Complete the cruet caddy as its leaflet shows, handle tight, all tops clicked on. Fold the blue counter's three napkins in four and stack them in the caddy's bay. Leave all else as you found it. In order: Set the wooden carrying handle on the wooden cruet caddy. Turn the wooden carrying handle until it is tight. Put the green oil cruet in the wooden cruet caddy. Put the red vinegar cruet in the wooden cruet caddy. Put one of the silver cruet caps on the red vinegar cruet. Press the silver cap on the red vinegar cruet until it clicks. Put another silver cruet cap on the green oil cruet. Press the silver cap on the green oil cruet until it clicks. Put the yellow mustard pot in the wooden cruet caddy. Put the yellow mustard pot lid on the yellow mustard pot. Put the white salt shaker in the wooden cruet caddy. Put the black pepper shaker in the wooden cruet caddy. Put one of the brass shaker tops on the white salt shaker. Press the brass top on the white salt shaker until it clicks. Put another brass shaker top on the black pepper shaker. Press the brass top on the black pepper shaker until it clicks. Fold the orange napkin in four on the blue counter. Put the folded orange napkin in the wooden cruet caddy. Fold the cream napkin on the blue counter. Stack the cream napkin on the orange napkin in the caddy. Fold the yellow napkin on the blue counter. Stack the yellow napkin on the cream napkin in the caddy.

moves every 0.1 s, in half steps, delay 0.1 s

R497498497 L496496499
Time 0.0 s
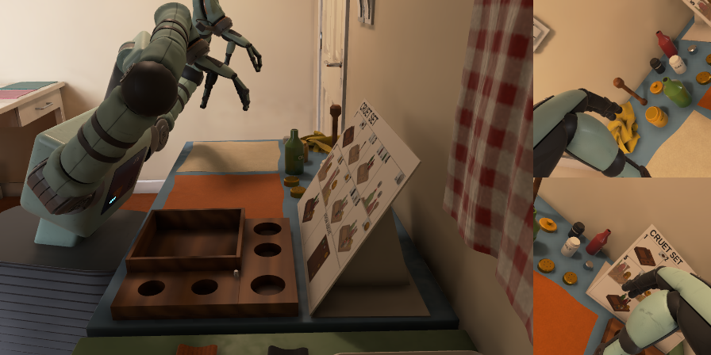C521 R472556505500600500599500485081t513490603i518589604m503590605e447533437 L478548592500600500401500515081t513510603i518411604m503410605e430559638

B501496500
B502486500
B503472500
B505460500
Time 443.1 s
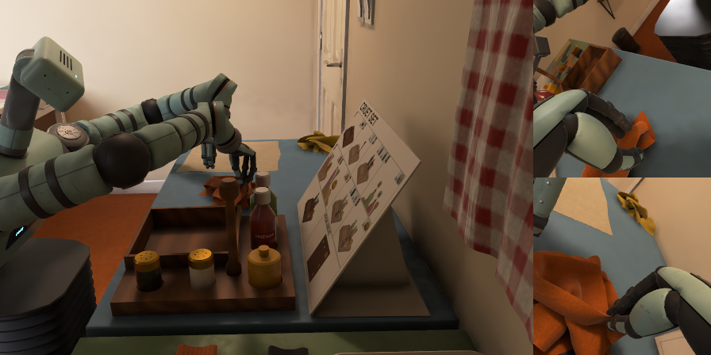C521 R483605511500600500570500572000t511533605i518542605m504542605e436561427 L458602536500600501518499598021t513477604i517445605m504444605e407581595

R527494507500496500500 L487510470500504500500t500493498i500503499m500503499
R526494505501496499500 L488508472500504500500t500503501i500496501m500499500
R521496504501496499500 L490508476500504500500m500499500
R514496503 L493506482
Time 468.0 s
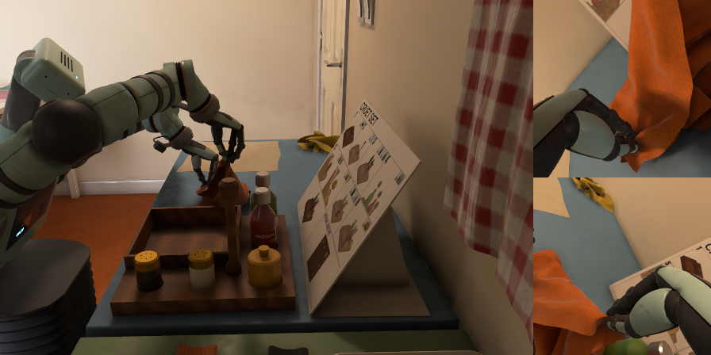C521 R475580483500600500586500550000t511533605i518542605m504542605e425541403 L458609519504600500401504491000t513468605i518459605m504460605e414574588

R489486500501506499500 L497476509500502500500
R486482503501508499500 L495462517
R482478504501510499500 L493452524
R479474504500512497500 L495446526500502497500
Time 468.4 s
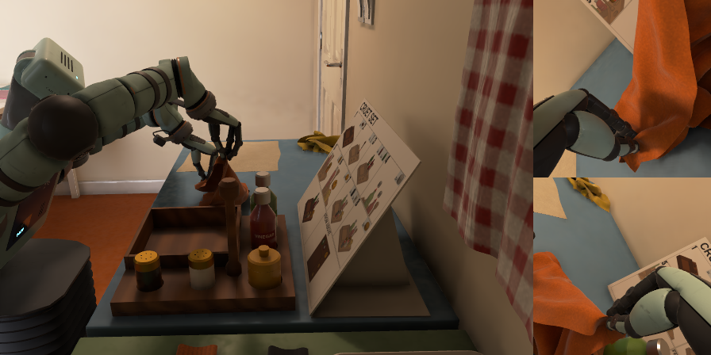C521 R473577484501600500589499546000t512533605i518542605m504542605e423538404 L457603522504600500400504492000t513468605i518459605m504460605e409571591

R477472506500514497500 L493444527
R476470507501516496500 L495442528
R475468506501516496500 L495442528501500499500
R475466506501516496500e495490514 L495442528501502499500
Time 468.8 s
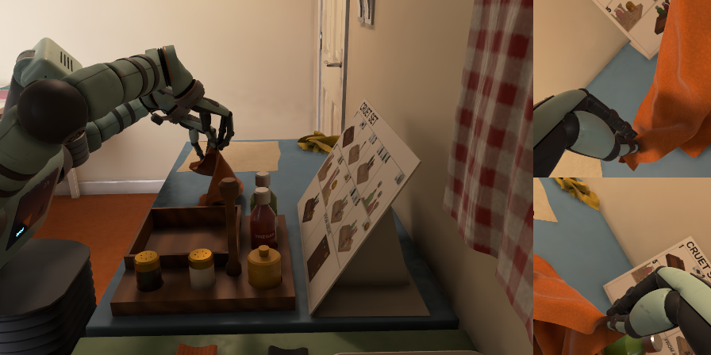C521 R469571485504600501593496536000t512533605i518542605m504542605e419532406 L456591528505600500400505493000t513468605i518459605m504460605e403566594

R473464507501514496500e502498513 L493442527501502499500
R472464506501514499500e500498514 L492442526500502497500
R472464506501514499500e497494517 L490442527
R472464506501514496500e497494517 L489444526501502499500
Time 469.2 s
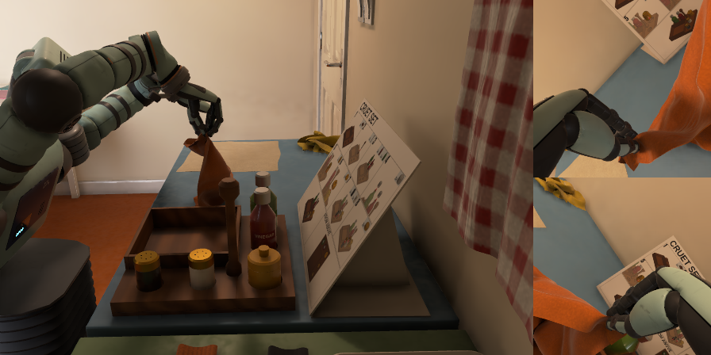C521 R463564487506600501597494525000t512533605i518542605m504542605e417530409 L455579535506600500400506494000t513468605i518459605m504460605e397562596

R472462506500514494500e497494517 L488442524501502496500
R472462506500512497500e497496520 L488444524
R472462506500510497500e496494518 L486444523500502497500
R473464505500510497500e497496517 L486446520
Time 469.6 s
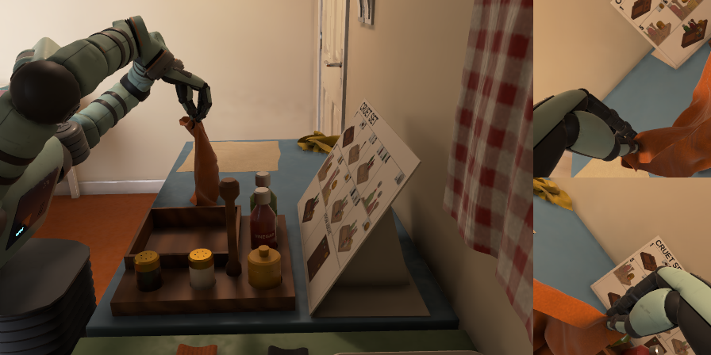C521 R457556489509600501598491515000t512533605i518542605m504542605e416528413 L453567541508600500400508496000t513468605i518459605m504460605e394560597

R473462505501510496500e496494518 L485444521501502496500
R473464505501510496500e496496518 L485444521501502496500
R473464505500510497500e496496521 L483444520501502496500
R476468505500508497500e497498520 L483446520
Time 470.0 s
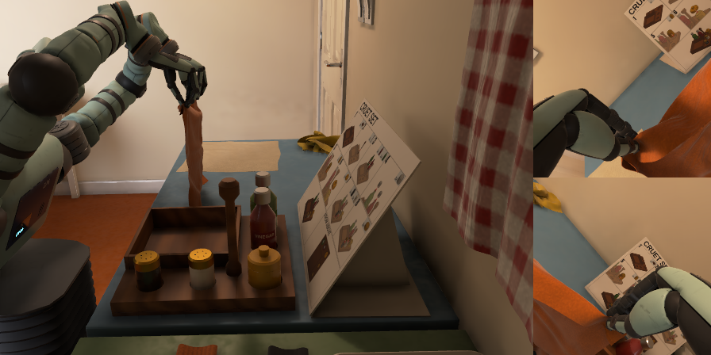C521 R452549490512599501599488507000t512533605i518542605m504541605e414526416 L450555546511599500401511497000t513468605i518459605m504460605e391557597

R477470503500506497500e499498518 L483448520500502497500
R482476502500506497500e499500516 L486452517
R484478502501506499500e499498513 L489458514501502499500
R486482500500504500500e500500511 L492470509501502499500
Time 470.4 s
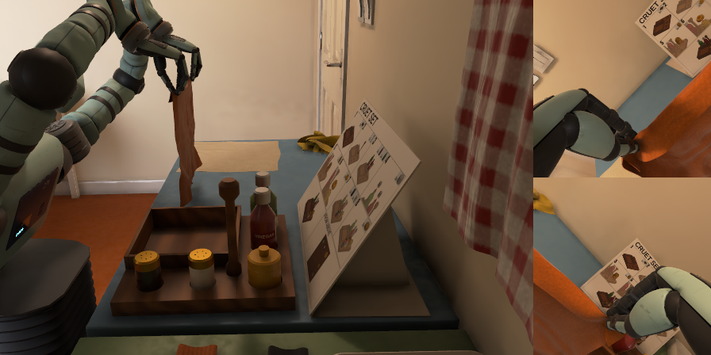C521 R448543492514599500599486502000t512533605i518542605m504541605e412525420 L447545551513599500401513499000t513468605i518459605m504460605e391554596

R489486500500502500500e502502510 L492478506
R493492499e504504507 L494488503501500499500
Re506504503
hold
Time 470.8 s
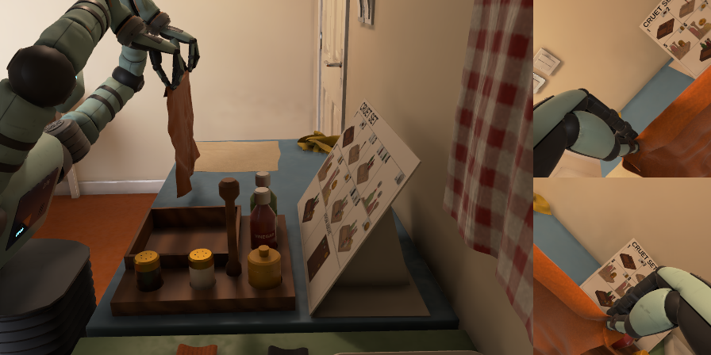C521 R446541492513599500599487501000t512533605i518542605m504541605e412524421 L446541552513599500401513500000t513468605i518459605m504460605e391554596

hold
L497496497
hold
hold
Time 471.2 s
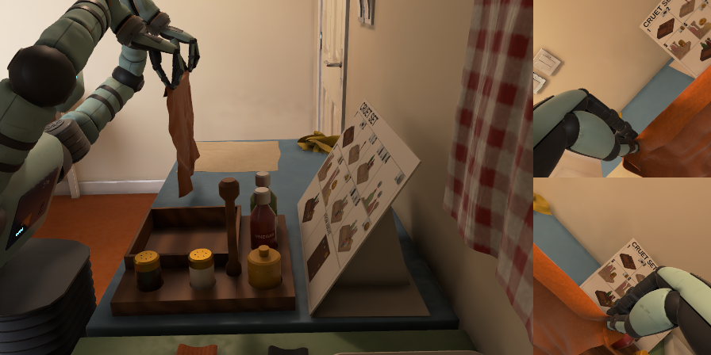C521 R446541492513599500599487501000t512533605i518542605m504541605e412524421 L446541552513599500401513500000t513468605i518459605m504460605e391554596

hold
hold
hold
hold
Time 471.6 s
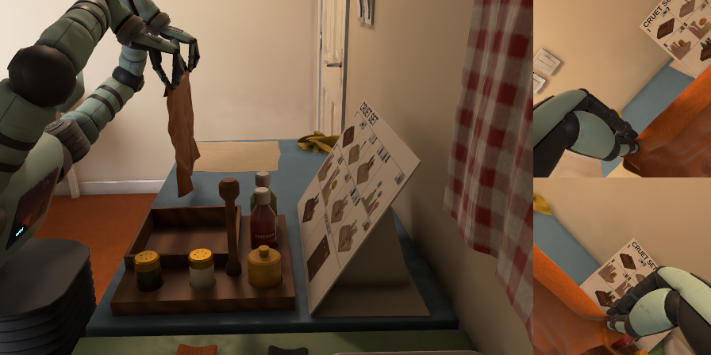C521 R446541492513599500599487501000t512533605i518542605m504541605e412524421 L446541552513599500401513500000t513468605i518459605m504460605e391554596

hold
R499500499 L497498497
R501508496 L500506497
R503518494e521520496 L503516494
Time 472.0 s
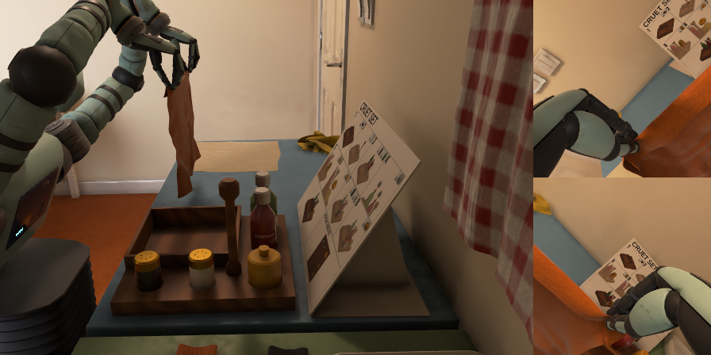C521 R447542492513599500599487501000t512533605i518542605m504541605e412525420 L446542552514599500401514500000t513468605i518459605m504460605e390554596

R506530491e531530494 L507528493
R510538490e532530490 L510538493
R513540490e528528488 L511540491
R513540490e525528488 L513540493
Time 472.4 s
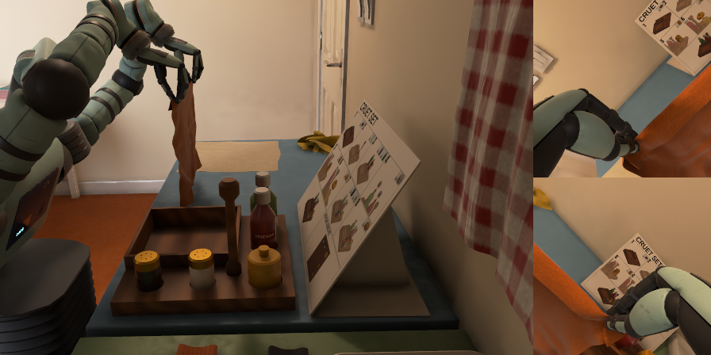C521 R449550490513599500599486501000t512533605i518542605m504541605e418530418 L449551551514599500401514500000t513468605i518459605m504460605e389557599

R520540491e527530493 L520540494
R525536494e527532495 L525536497
R530534495e527534498 L530534498
R534534497e528536500 L533532498
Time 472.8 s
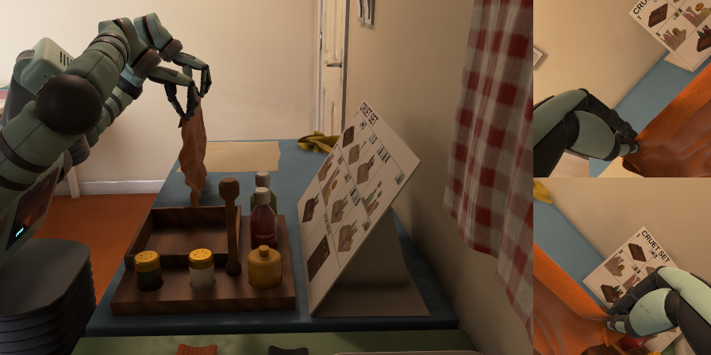C521 R455560489513599500599487501000t512533605i518542605m504541605e423536416 L455560550513599500401513500000t513468605i518459605m504460605e389561600

R535532498e527536501 L535530498
R534532497e527540501 L534530497
R534534497 L534532497
R534532497 L535532498
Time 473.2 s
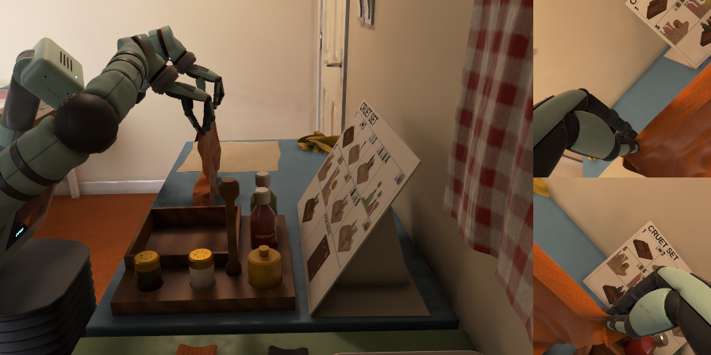C521 R463568490513599500599487501000t512533605i518542605m504541605e428543416 L463568550513599500401513500000t513468605i518459605m504460605e391563599

R534532497 L534532500
R533532498 L533530498
R533532498 L534530497
R537532497 L535530498
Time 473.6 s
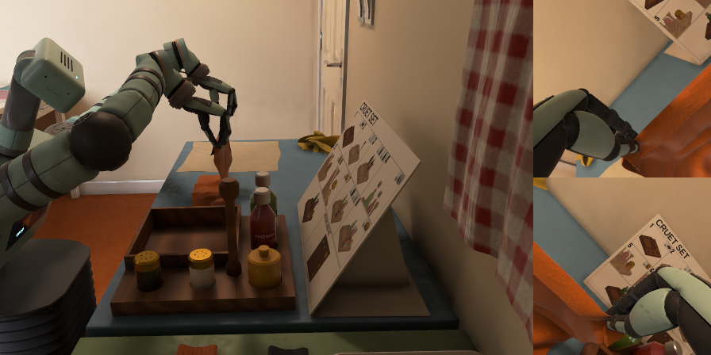C521 R471576490513599500599487501000t512533605i518542605m504541605e432550416 L471575550513599500401513500000t513468605i518459605m504460605e395566599

R537530497 L535530498
R534528497 L535528498
R533526498 L534524497
R535524498 L535522498
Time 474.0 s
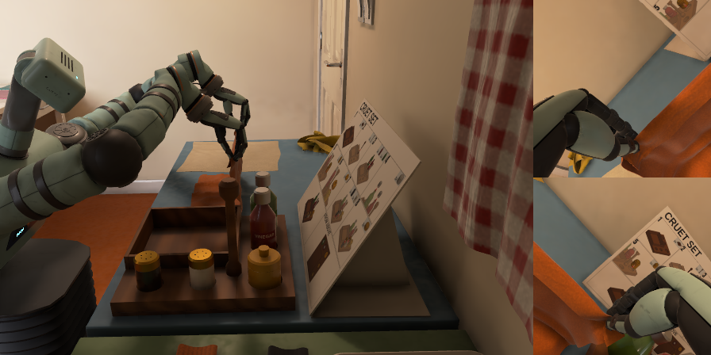C521 R480583490513599500599487501000t512533605i518542605m504541605e435557417 L480582550513599500401513500000t513468605i518459605m504460605e400570597

R537522497 L535522498
R535520498 L535522498
R534520497 L535520498
R534518497 L535518498
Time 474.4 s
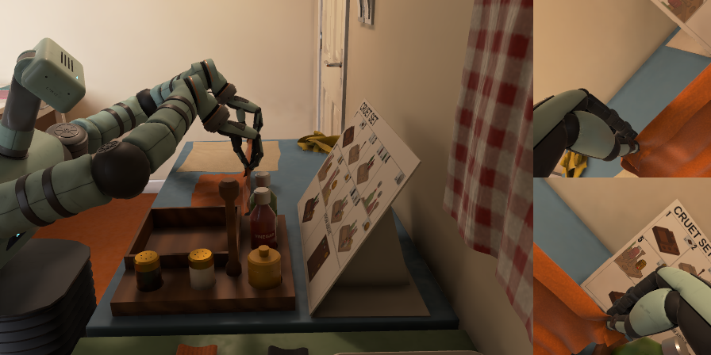C521 R489588490513599500599487501000t512533605i518542605m504541605e437563419 L488588550513599500401513500000t513468605i518459605m504460605e405574595

R535516498 L535516498
R535516498 L534514500
R534516497 L533514498
R531514497 L531514497
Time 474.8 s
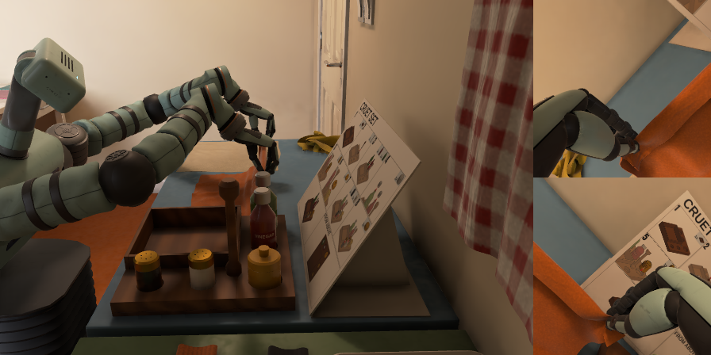C521 R497593490513599500599487501000t512533605i518542605m504541605e438567422 L497593550513599500401513500000t513468605i518459605m504460605e411577591

R523510497 L524510498
R514506497 L516506498
R506502497 L506502497
hold
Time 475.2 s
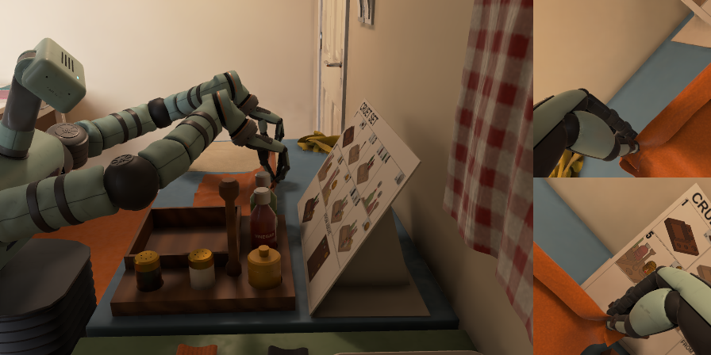C521 R501595490513599500599487501000t512533605i518542605m504541605e438569423 L501595550513599500401513500000t513468605i518459605m504460605e413579589

hold
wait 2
R486494497 L487494499
R473492499 L475492500
R462492499 L465492502
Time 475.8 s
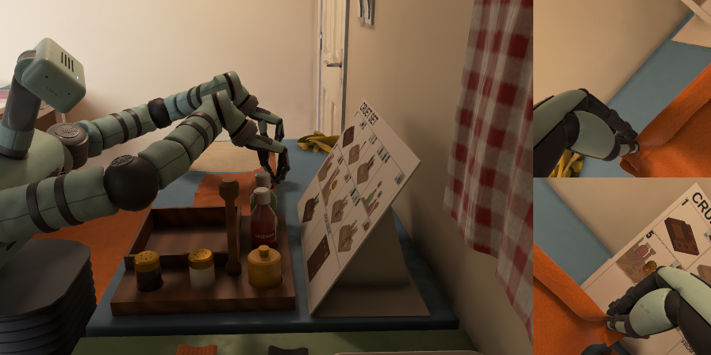C521 R500595490513599500599487501000t512533605i518542605m504541605e438568422 L499595550514599500401514500000t513468605i518459605m504460605e411579591

R455492501 L458492501
R452494501 L455494501
R452498501 L455496501
R453502499 L458500501
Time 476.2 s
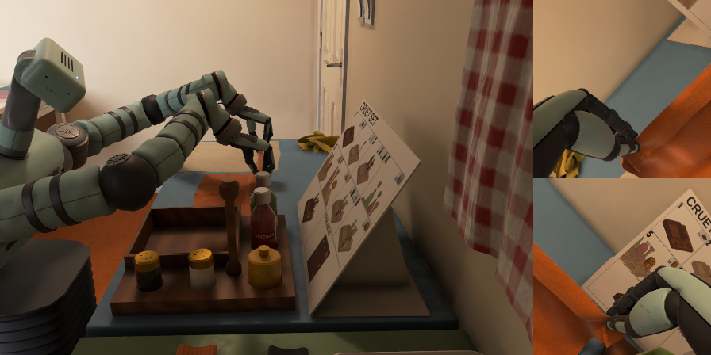C521 R490594490514599500599486501000t512533605i518542605m504541605e438567419 L491594551514599500401514500000t513468605i518459605m504460605e405577596

R455504501 L458504501500500503500
R458506501500502503500 L459506502
R458508501 L459508502500500503500
R458512501500500503500 L462512502
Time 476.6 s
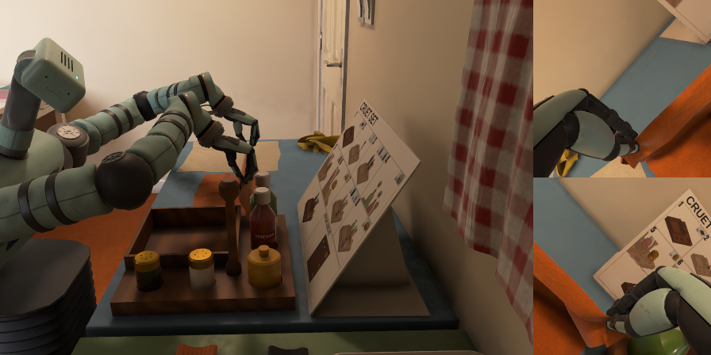C521 R481596491513599500599487500000t512533605i518542605m504541605e437565417 L482596551513599500401513500000t513468605i518459605m504460605e397574600

R460514500499500504500 L465514502499500504500
R463514500 L466514500
R466514500500500503500 L467514502500500503500
R467514499501500504500 L470514502501500504500
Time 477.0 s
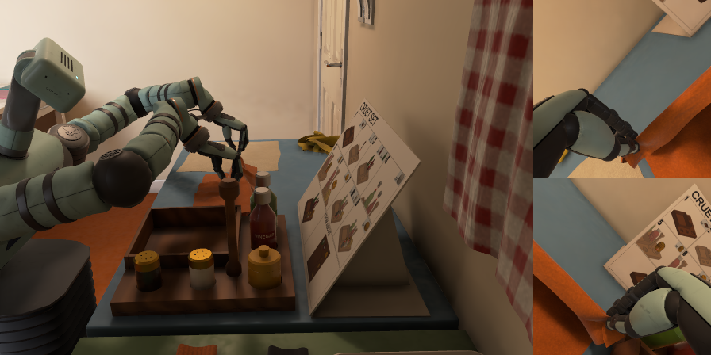C521 R473600491511599500599489500000t512533605i518542605m504541605e437564416 L474600552511599500401511500000t513468605i518459605m504460605e391572602

R469514500500500506500 L472514500501500504500
R472516500 L475516500499500504500
R473516499500500503500 L477514500499500504500
R476516499500500506500 L479516499501500504500
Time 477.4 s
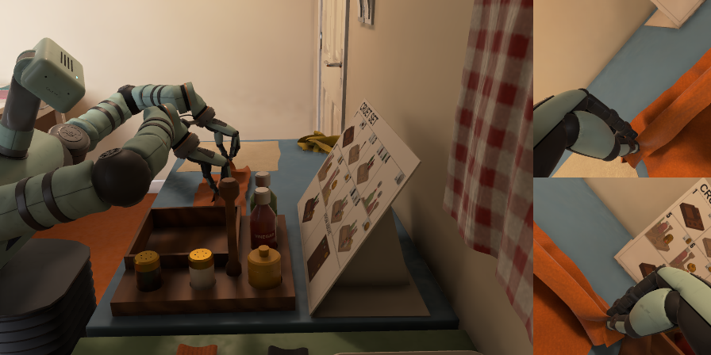C521 R466604492509600500600491500000t512533605i518542605m504541605e437564416 L468604552508600500400508499000t513468605i518459605m504460605e386571603

R479518499500500506500 L482516499501500504500
R484520499500500506500 L486516500500500506500
R490518499500500506500 L492518500500500506500
R497518497500500506500 L497518500500500506500
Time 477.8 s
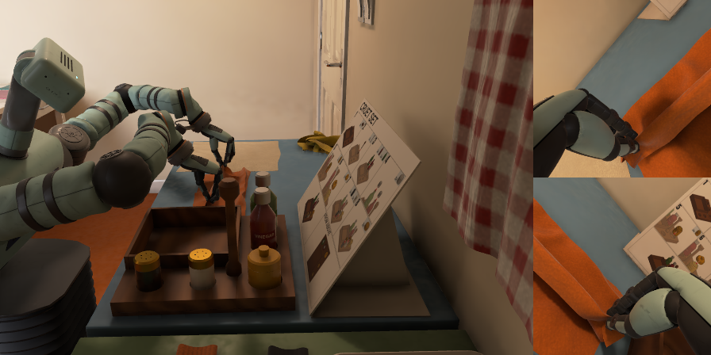C521 R463609492504600500600496500000t512533605i518542605m504541605e437565417 L465609552504600500400504499000t513468605i518459605m504460605e385571604

R501518499500500506500 L501516499500500506500
R501516499 L501514499
R500512497500500503500 L501512499500500503500
R500506497
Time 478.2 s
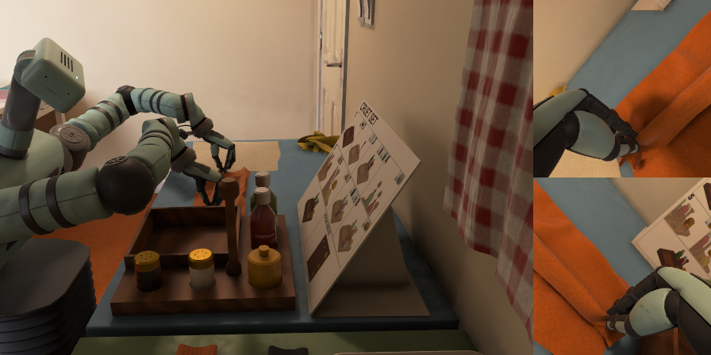C521 R463613492501600500600499500000t512533605i518542605m504541605e438568417 L465613553501600500400501500000t513468605i518459605m504460605e387572604

hold
hold
hold
R503486497 L501486499
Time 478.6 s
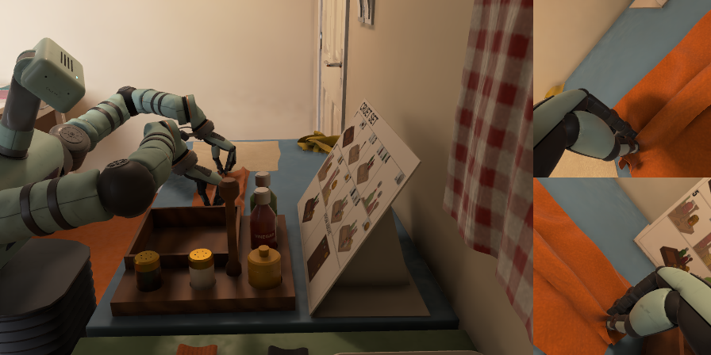C521 R463614492500600500600500500000t512533605i518542605m504542605e438569417 L465614552500600500400500500000t513468605i518459605m504460605e387572604

R508474497500500497500 L507476499500500497500
R513466498501500496500 L513466498501500496500
R518460498501500496500 L516460498500500494500
R524460498500500494500 L523460500500500494500
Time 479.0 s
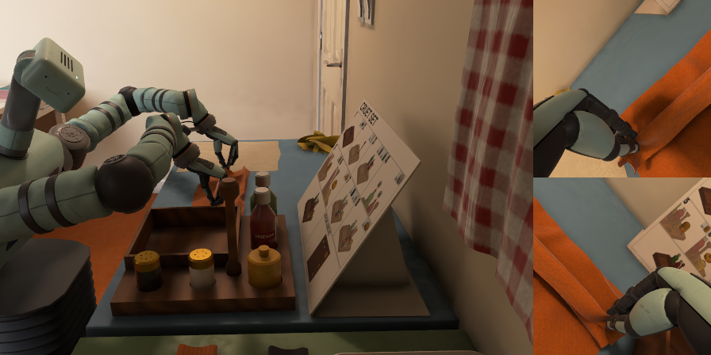C521 R467608492502600500600498500000t512533605i518542605m504541605e438566416 L468608552503600500400503499000t513468605i518459605m504460605e389572603

R530464498500500494500e501506504 L530462498500500494500
R537472497500500494500 L537472497500500494500
R542480497500500494500 L544478498501500496500
R547484498500500494500 L547484498501500496500
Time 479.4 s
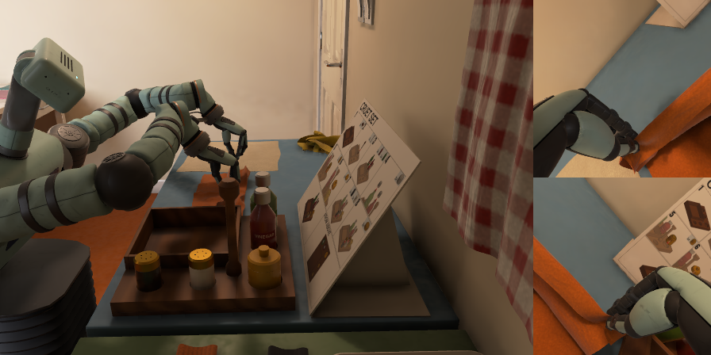C521 R475602492506600500600494500000t512533605i518542605m504541605e438566418 L477601552506600500400506500000t513468605i518459605m504460605e396575600

R548488497 L548488499500500494500
R548492497501500496500 L548490499500500494500
R547496498500500494500 L547494498501500496500
R547500498500500494500 L544500498503500494500
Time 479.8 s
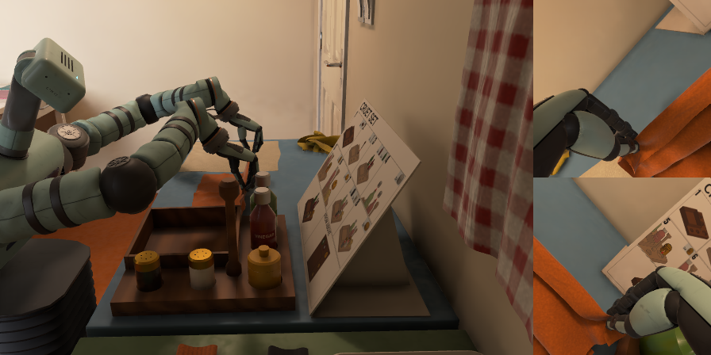C521 R486601492509600499600491500000t512533605i518542605m504541605e438569420 L488600553508600500400508500000t513468605i518459605m504460605e404579596

R544504498501500496500 L542504497500500494500
R540508497501500496500 L541508498500500494500
R537512497500500494500 L537512500
R534516500500498494500 L533516498501500496500
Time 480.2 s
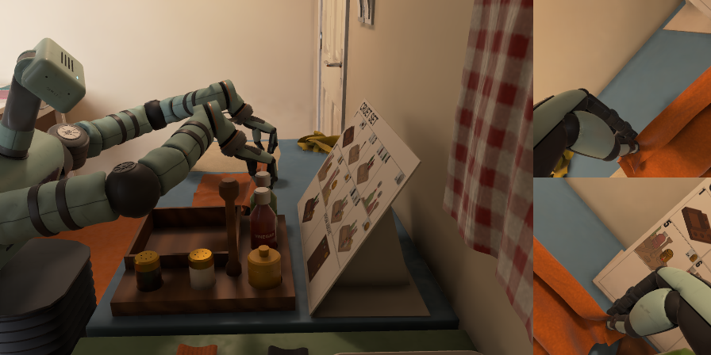C521 R496603492511599500599489500000t512533605i518542605m504541605e439573423 L498603553511599500401511500000t513468605i518459605m504460605e410582593

R530516498 L530516498500500494500e521512484
R523514497501500496500 L521512498
R514508497 L514506500
R506502497 L507500499
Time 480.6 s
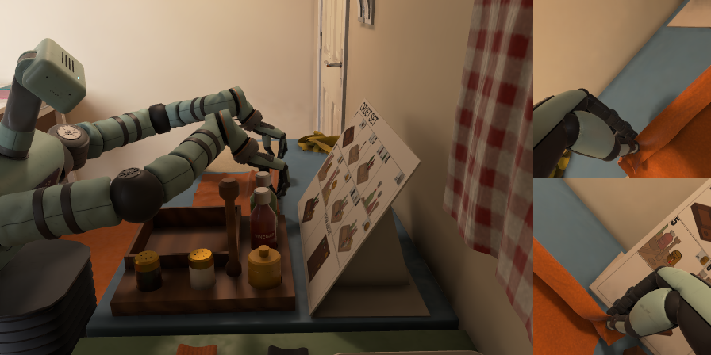C521 R502606492513599500599487501000t512533605i518542605m504541605e439576425 L504606553513599500401513500000t513468605i518459605m504460605e413584590

L500498497
hold
hold
R486494497 L487492499
R475490497 L476490499
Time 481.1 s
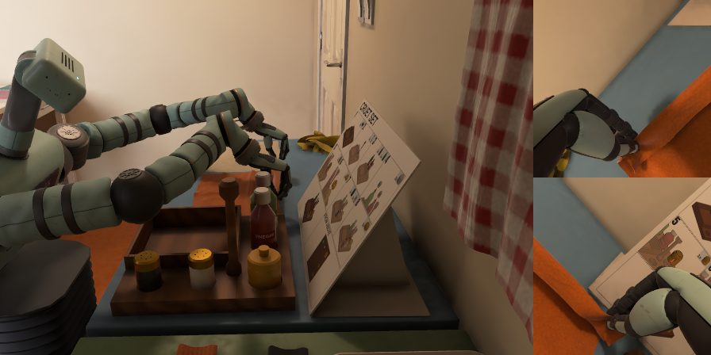C521 R502607492514599500599486500000t512533605i518542605m504541605e439576424 L504607553513599500401513500000t513468605i518459605m504460605e412584591

R465488499 L465486499
R459488499 L459486499
R456488499 L456488499
R453490499500500503500 L455492501
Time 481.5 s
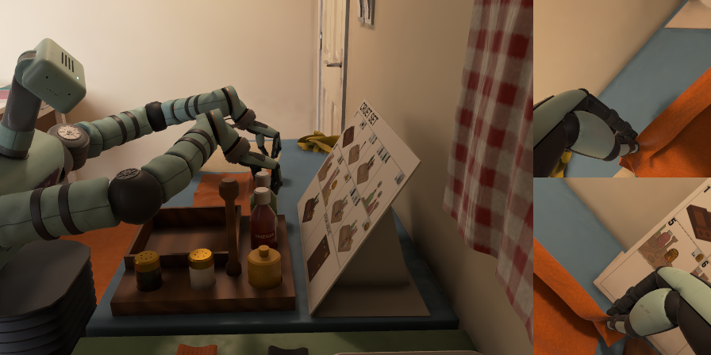C521 R495605492514599500599486500000t512533605i518542605m504541605e439574421 L496605553514599500401514500000t513468605i518459605m504460605e407581595

R452494498 L453494499500500503500
R453496496500500503500 L453496499
R453498499 L453498499500500503500
R453498499500500503500 L453498499499500504500
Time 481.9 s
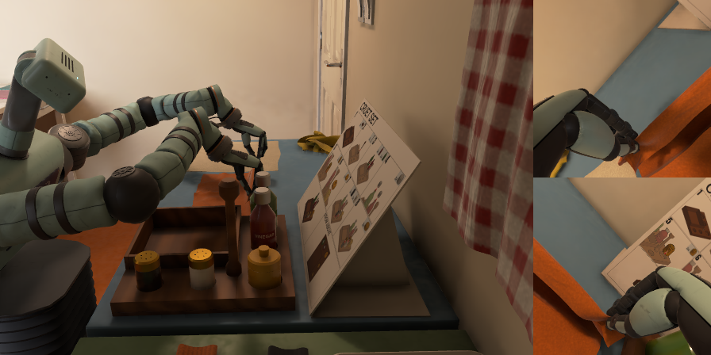C521 R485604492513599500599487501000t512533605i518542605m504541605e439572418 L486604553513599500401513500000t513468605i518459605m504460605e399578599

R455500498499500504500 L456498499500500506500
R458502498499500504500 L459500499
R460502498 L462502499500500503500
R463502498501500504500 L465502499500500503500
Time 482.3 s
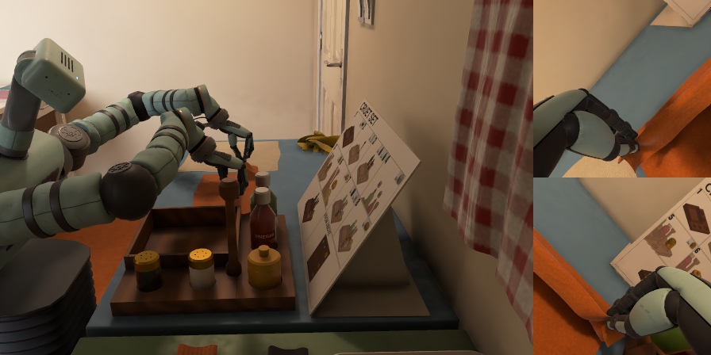C521 R475605492511599500599489501000t512533605i518542605m504541605e438570417 L477605553510599500401510500000t513468605i518459605m504460605e393575602

R466504498500500506500 L466504498501500504500
R469506498 L469506498500500506500
R470506499500500503500 L470506499
R470506499500500506500 L470504499500500503500
